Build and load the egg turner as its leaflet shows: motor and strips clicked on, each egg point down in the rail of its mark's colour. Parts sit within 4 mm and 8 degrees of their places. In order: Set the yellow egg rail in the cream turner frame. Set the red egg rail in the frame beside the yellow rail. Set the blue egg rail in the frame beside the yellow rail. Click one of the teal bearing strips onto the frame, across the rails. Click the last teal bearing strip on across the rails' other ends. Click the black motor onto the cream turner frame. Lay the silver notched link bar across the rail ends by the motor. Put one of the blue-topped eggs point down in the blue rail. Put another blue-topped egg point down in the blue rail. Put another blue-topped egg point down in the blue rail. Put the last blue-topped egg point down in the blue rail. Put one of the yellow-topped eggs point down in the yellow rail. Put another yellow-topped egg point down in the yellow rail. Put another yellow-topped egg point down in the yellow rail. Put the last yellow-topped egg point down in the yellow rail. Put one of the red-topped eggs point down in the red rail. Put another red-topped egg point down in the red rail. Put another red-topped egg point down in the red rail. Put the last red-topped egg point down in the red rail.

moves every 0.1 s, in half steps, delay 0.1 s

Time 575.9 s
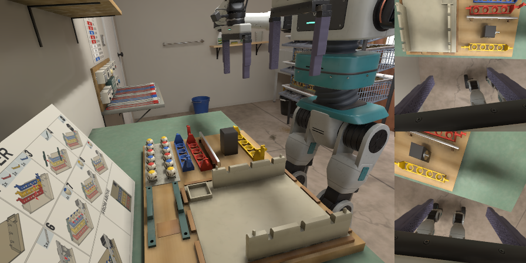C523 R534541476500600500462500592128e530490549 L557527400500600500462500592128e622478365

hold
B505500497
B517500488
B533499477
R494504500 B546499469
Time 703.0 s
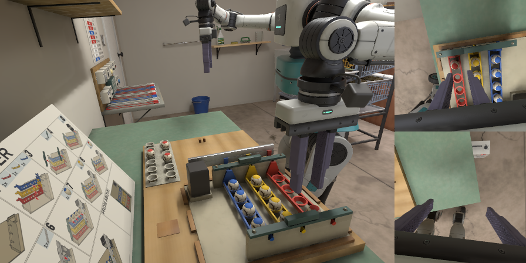C523 R509541523500600500513500599128e543490588 L542570349500600500402500478035e619512355

L422480564e425482473
L421492568e421476477
L419496569e416472481
L419496569e412466486
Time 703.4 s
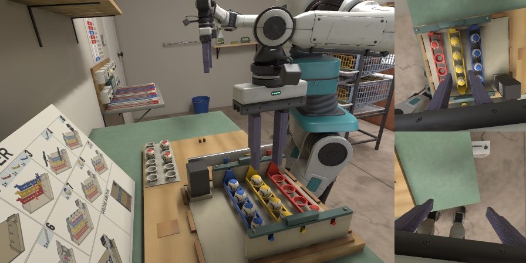C523 R509541523500600500513500599128e543490588 L527568362501600500402500478039e601507350

L419498567e409468493
L419500567
L417496566
L421498568
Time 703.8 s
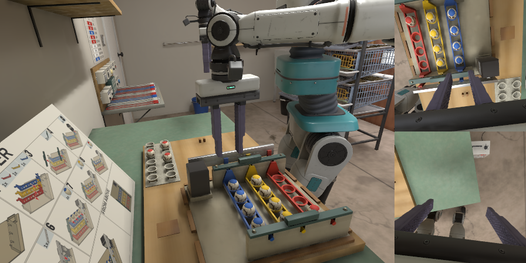C523 R509541523500600500513500599128e543490588 L509568377501600500402501478039e579498350

L421498568
L419498567
L417498566
L419500567
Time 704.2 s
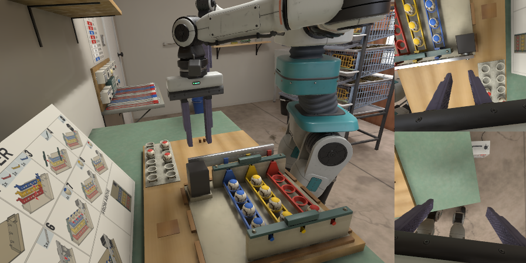C523 R509541523500600500513500599128e543490588 L490568394501600500402501478039e557491358

L421504568
L422514566
L428534560e428498560
L440552549
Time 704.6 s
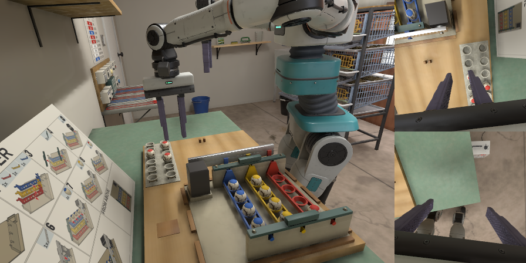C523 R509541523500600500513500599128e543490588 L475571407501600500402501478039e539489371

L465554528
L485546512
L496526501
hold
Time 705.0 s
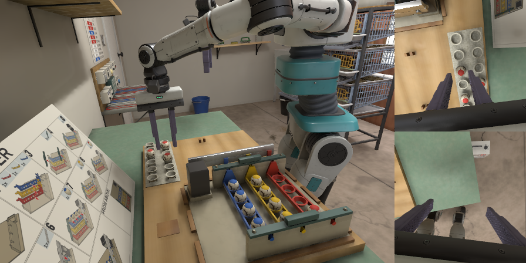C523 R509541523500600500513500599128e543490588 L470581411501600500402501478039e533492377

hold
hold
L500518500
L500534500
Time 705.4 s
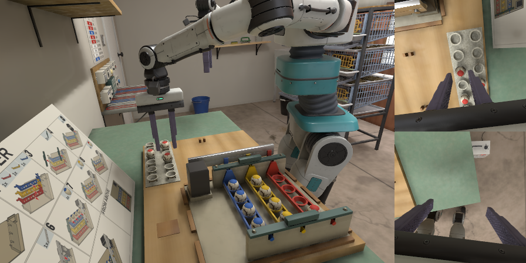C523 R509541523500600500513500599128e543490588 L470583411500600500402500478039e533493376

L500540500
L500536500
L500522500
hold
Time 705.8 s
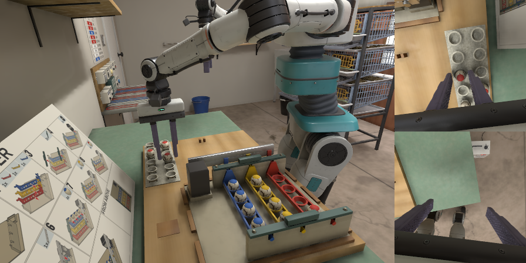C523 R509541523500600500513500599128e543490588 L470589411500600500402500478039e532496377

hold
L500498500500500500483
hold
hold
hold
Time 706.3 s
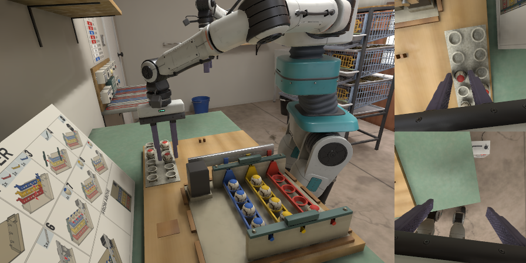C523 R509541523500600500513500599128e543490588 L470589410500600500402500478025e533496377

hold
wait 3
L502478501
L504450499
L512422491
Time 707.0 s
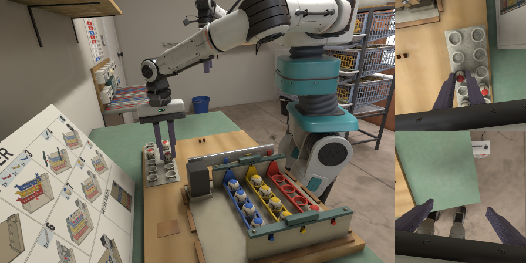C523 R509541523500600500513500599128e543490588 L470586411500600500402500479025e534494376

L526408481e535462468
L546414465e552464455
L566434451
L580462441
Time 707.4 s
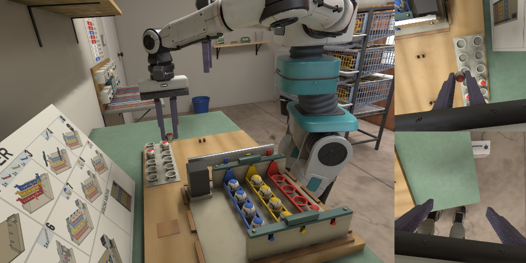C523 R509541523500600500513500599128e543490588 L480566403499600500402499479025e545488366

L586482437
L589496434
L591500434
L592502433
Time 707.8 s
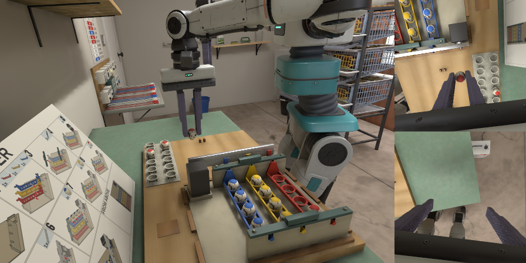C523 R509541523500600500513500599128e543490588 L499564389499600500402499478025e566493354

L590502432
L592502433
L592502433e604550492
L590502432
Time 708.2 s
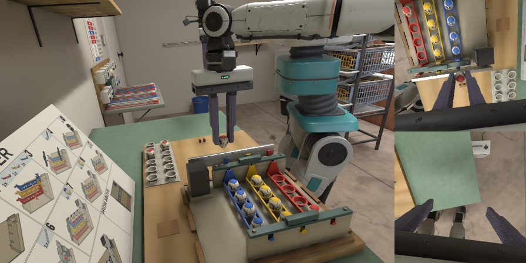C523 R509541523500600500513500599128e543490588 L519564375499600500402499478025e590503350

L589504434
L591510434
L589518434
L583538440
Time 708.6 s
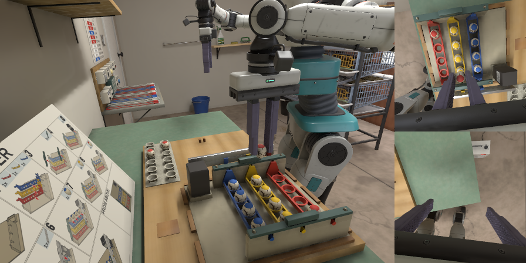C523 R509541523500600500513500599128e543490588 L536565362499600501402500479025e612511353

L571558449
L549576464
L526584480
L510568491
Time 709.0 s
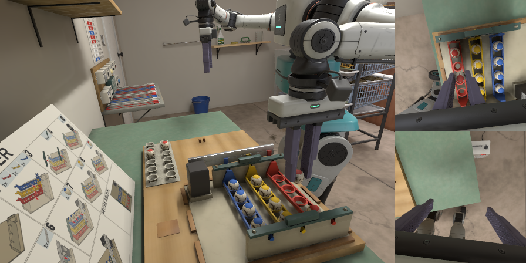C523 R509541523500600500513500599128e543490588 L549581352501600500402501479025e624512358

L503542499e503508503
L500518500
hold
L500500500
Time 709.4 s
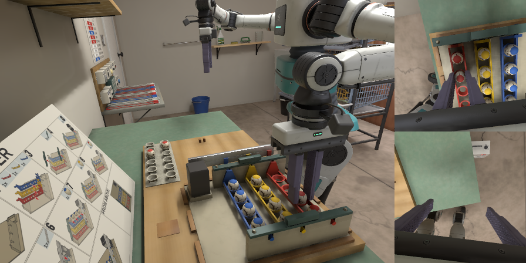C523 R509541523500600500513500599128e543490588 L549587352500600500402500478025e624513358

hold
L500500500500500500510
hold
hold
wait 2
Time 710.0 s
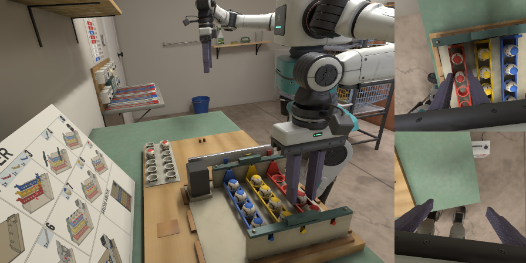C523 R509541523500600500513500599128e543490588 L549587352500600500402500478035e624513358

hold
L500476500
L495450502
L477430517e482494490
L455424533500500500504e454494480
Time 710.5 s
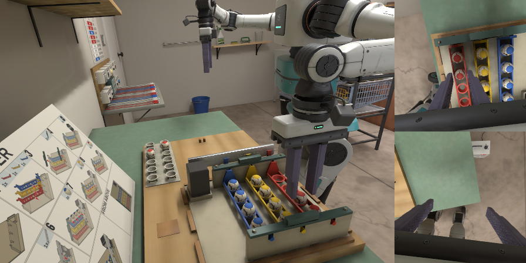C523 R509541523500600500513500599128e543490588 L549580353500600500402500478035e622512357

L433440546e430484471
L417464556e409474468
L410484562e399474473
L408494563
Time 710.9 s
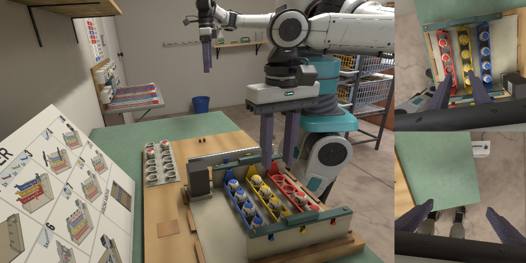C523 R509541523500600500513500599128e543490588 L533569363500600500402500479039e604508351

L408498563
L409500566
L409498566
L408498563
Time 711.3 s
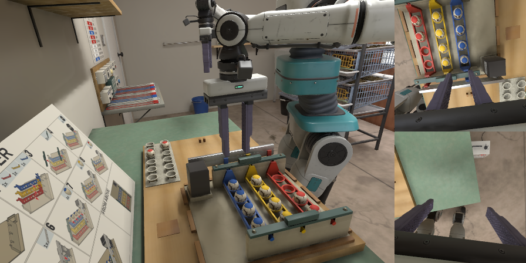C523 R509541523500600500513500599128e543490588 L511568379501600499402501478039e579498350

L408498563
L408498563
L408498563e401468546
L408498563
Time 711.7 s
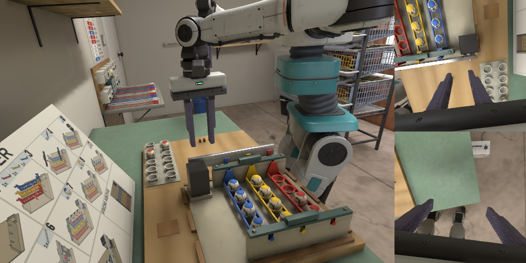C523 R509541523500600500513500599128e543490588 L493568392501600500402501478039e556491359

L408496563
L407500565
L408504563
L410512562
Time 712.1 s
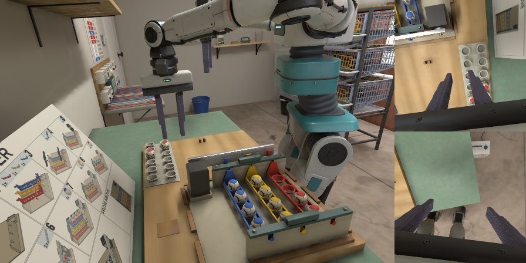C523 R509541523500600500513500599128e543490588 L470568408501600500402501478039e536488374

L419532556
L428552547
L454556528
L480550510
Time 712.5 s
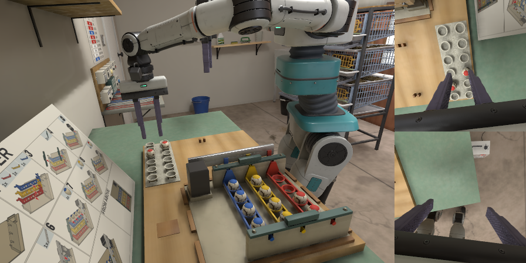C523 R509541523500600500513500599128e543490588 L457575418501600500402501478039e524494391

L494528500
L499510497
hold
hold
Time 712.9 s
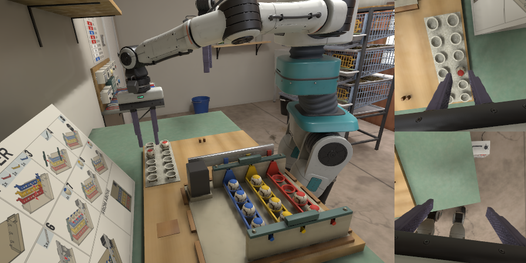C523 R509541523500600500513500599128e543490588 L455581419500600500402500478039e523496392

L500518500
L500534500e496510505
L501542498e497510508
L498534499e497512508
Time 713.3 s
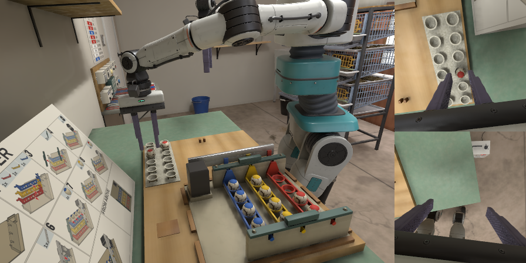C523 R509541523500600500513500599128e543490588 L455587418500600500402500478039e523498393

L500520500e496512505
hold
L500500500
L500500500500498500484
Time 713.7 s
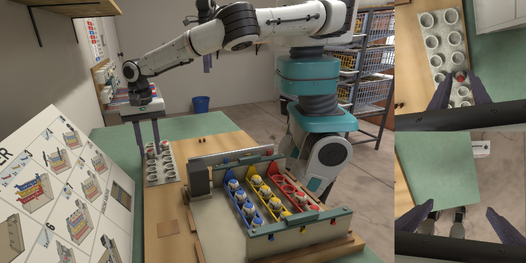C523 R509541523500600500513500599128e543490588 L455589418500600500402500478039e522499393

hold
L500500500500500500500
hold
hold
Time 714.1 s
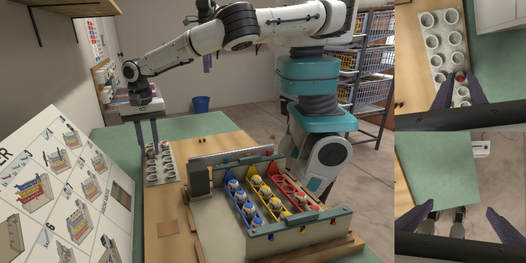C523 R509541523500600500513500599128e543490588 L455589418500600500402500478025e522499393

hold
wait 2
L503478499
L508454494
L530440481
